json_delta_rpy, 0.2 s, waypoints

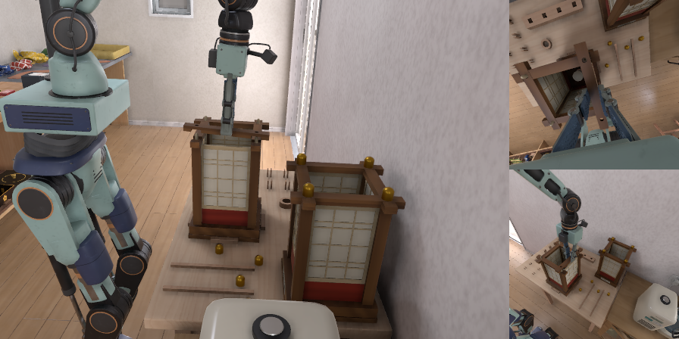R 408 -107 308, -6 0 -100, -2 -100 0, 21. Base. Camera 473 -1001 601, 0 91 -41, 100 2 4

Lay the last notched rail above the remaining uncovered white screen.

{"arm": {"position": {"x": 0.9, "y": -0.5, "z": -8.0}, "rotation": {"roll": 0.1, "pitch": 0.1, "yaw": 0.1}, "grip": 0.07}, "base": {"forward": -0.1, "left": 0.0, "turn_left": 0.0}}
